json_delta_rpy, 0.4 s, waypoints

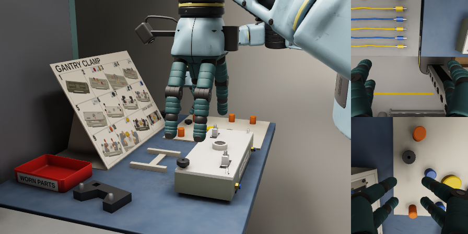R 568 -316 69, -1 0 -100, -100 -7 1, 37, tips 18 -27 131, 19 26 131, -19 26 131, -19 -26 131. L 330 365 238, 0 0 -100, 0 -100 0, 112, tips 19 66 131, 19 -66 131, -19 -66 131, -19 66 131. Base. Camera 200 834 370, 32 -91 -26, -94 -33 0

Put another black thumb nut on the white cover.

{"right": {"position": {"x": 8.3, "y": -29.7, "z": -12.4}, "rotation": {"roll": -0.3, "pitch": -0.5, "yaw": -14.0}, "thumb": {"thumb_x": 0.0, "thumb_y": -0.8, "thumb_z": -0.5}, "index": {"index_x": 0.0, "index_y": 0.6, "index_z": 0.3}, "middle": {"middle_x": 0.0, "middle_y": -0.2, "middle_z": -0.2}, "ring": {"ring_x": 0.0, "ring_y": 0.1, "ring_z": 0.0}}, "left": {"position": {"x": 0.0, "y": 0.1, "z": 0.0}}}
